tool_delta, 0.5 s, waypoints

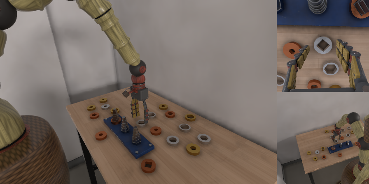R -16 483 744, 0 100 0, -61 0 79, 76. Base. Camera 533, -2 41 91, 100 6 0

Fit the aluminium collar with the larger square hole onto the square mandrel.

R500501505 B500500500
